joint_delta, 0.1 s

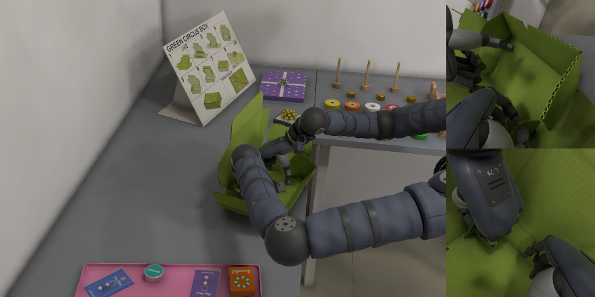R joints 55 16 -59 100 28 -90 50, 560 -1 54, 0 -1 -100, 98 21 0, 60, tips 15 -4 124, 15 97 126, 6 44 73, -10 41 65, -21 39 58. L joints 73 38 -81 89 86 -57 -50, 587 113 28, 31 14 -94, 1 99 15, 0, tips 22 -37 105, 19 -51 106, 7 -45 62, -10 -43 56, -22 -42 51. Torso joints 576. Base. Camera 40 1174 962, 42 -73 -54, -87 -50 1

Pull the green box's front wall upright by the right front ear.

R551521521508594487415502t500499500i500501500m500500501r500500501l500500501 L492492495482500503486501t500477484i505520484m500500501r500501500l501500500 B500500500
